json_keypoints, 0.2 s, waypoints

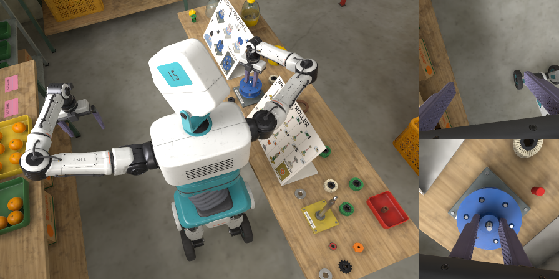R 499 -379 99, 0 0 -100, -79 -61 0, 36. L 355 455 240, 0 0 -100, 0 -100 0, 128. Base. Camera -511 79 1313, 51 -10 -85, -28 -96 -5
{"right": {"points": [499.0, -378.4, 219.0, 521.2, -361.8, 99.0, 477.0, -395.6, 99.1]}, "left": {"points": [355.3, 455.2, 359.5, 355.5, 381.3, 239.5, 355.2, 529.3, 239.5]}, "base": [0.0, 0.0, 0.000]}

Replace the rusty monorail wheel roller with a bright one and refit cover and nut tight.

{"right": {"points": [498.4, -378.0, 217.0, 527.2, -356.7, 97.0, 470.3, -400.2, 97.0]}, "left": {"points": [355.2, 455.3, 359.5, 355.4, 381.4, 239.5, 355.2, 529.4, 239.5]}}
